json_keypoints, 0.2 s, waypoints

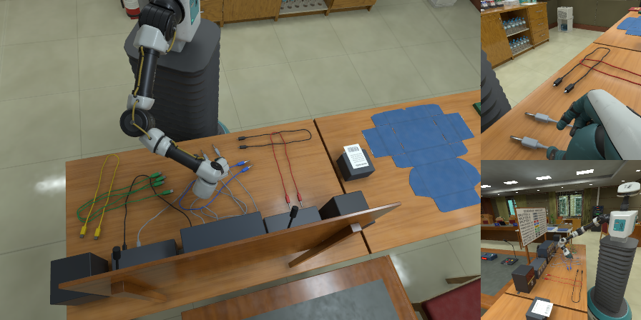R 268 -407 76, -45 42 -79, 68 73 0, 14, tips 15 26 124, 15 67 125, 7 44 74, -10 40 66, -22 39 59. Base. Camera 441 -945 1231, -5 45 -89, 96 27 8
{"arm": {"points": [322.0, -457.1, 170.5, 256.4, -419.2, 75.9, 279.6, -394.2, 76.0], "thumb": [14.9, 26.2, 124.0], "index": [15.3, 67.1, 124.9], "middle": [6.6, 43.5, 74.2], "ring": [-9.7, 40.3, 66.1], "little": [-21.6, 39.4, 59.3]}, "base": [0.0, 0.0, 0.000]}

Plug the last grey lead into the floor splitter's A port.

{"arm": {"points": [310.3, -444.1, 158.8, 244.8, -406.1, 64.2, 267.6, -381.5, 64.3], "thumb": [15.0, 25.7, 123.9], "index": [15.0, 67.4, 124.9], "middle": [6.6, 43.6, 74.4], "ring": [-9.7, 40.3, 66.2], "little": [-21.5, 39.4, 59.4]}, "base": [0.0, 0.1, 0.000]}
